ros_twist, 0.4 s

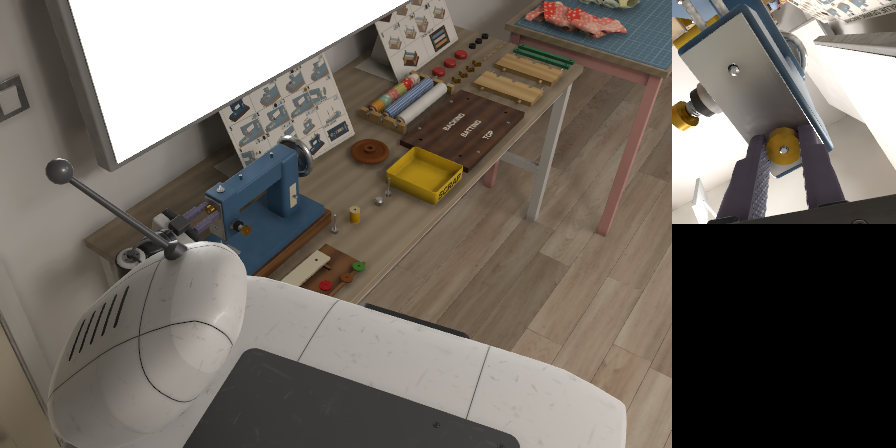R 590 -704 225, -25 -97 0, 92 -24 32, 22. Base. Camera -136 308 1266, 28 -69 -66, -93 -38 0

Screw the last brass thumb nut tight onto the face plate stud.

twist: {linear: {x: -0.001, y: -0.001, z: 0.001}, angular: {x: -0.51, y: -1.96, z: 0.00}}
gripper: {position: 0.017}
cmd_vel: {linear: {x: 0.000, y: 0.000}, angular: {z: 0.000}}
